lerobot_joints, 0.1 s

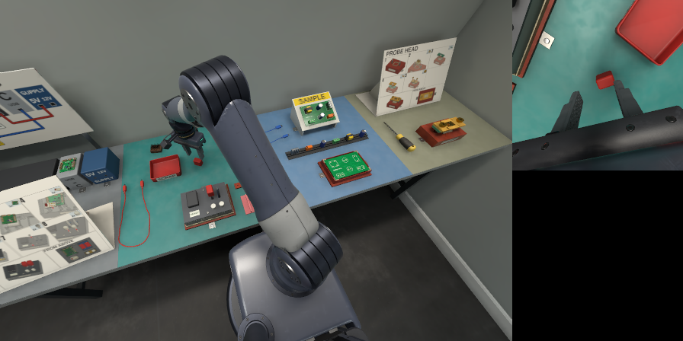R joints -24 53 69 0 58 62, 555 219 90, 0 0 -100, 62 79 0, 49. Torso joints 540. Base. Head -17 57. Camera 8 133 732, 52 -16 -84, -30 -95 0
{"j1.pos": -23.8, "j2.pos": 53.0, "j3.pos": 69.3, "j4.pos": 0.0, "j5.pos": 58.0, "j6.pos": 62.0, "grip.pos": 44, "t1.pos": 539.9, "forward.pos": 0.0, "left.pos": 0.0, "turn_left.pos": 0.0, "pan.pos": -17.3, "tilt.pos": 56.9}

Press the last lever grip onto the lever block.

{"j1.pos": -23.5, "j2.pos": 57.6, "j3.pos": 65.6, "j4.pos": 0.0, "j5.pos": 57.1, "j6.pos": 57.7, "grip.pos": 44, "t1.pos": 540.0, "forward.pos": 0.0, "left.pos": -0.1, "turn_left.pos": 0.0, "pan.pos": -17.3, "tilt.pos": 56.9}
